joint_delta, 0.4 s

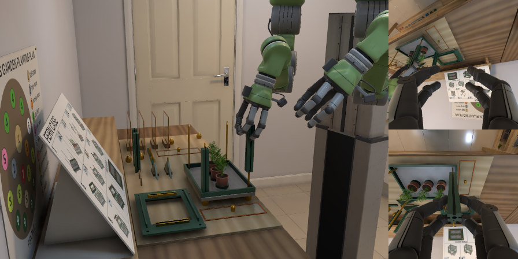R joints -45 6 58 56 111 136 91, 500 117 228, 34 -7 -94, 24 97 1, 13, tips 19 -13 146, 18 15 146, -18 5 142, -18 -5 142. L joints 41 -13 81 62 108 -152 -83, 500 353 336, 50 -41 -76, 64 77 0, 52, tips 18 34 147, 18 -33 146, -18 -33 146, -18 34 146. Torso joints 847. Base. Camera 1162 1003 550, -46 -84 -27, -87 48 -1

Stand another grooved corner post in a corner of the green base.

R499495413540563412576487t500529484i500457471m500469478r500531478 L500500500500500500500501t500499499i500500500m500500500r500500500 B500500500
